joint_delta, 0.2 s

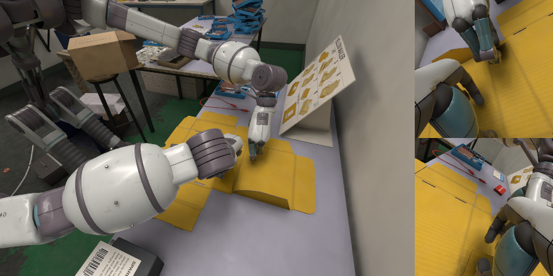R joints 83 34 -60 85 90 -63 -45, 770 -46 41, 1 11 -99, 16 98 11, 16, tips 24 32 135, 25 84 135, 9 54 93. L joints 89 27 -63 70 85 -69 -47, 835 65 18, -1 8 -100, -18 98 8, 31, tips 23 -22 152, 23 -89 147, 9 -56 78. Torso joints 429. Base. Camera 865 -413 533, -29 66 -70, 93 36 -5

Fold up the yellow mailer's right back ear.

R487485497481491514486501t500499500i500500500m500500500 L486498503488506515480501t500498500i500497501m500501501 T499
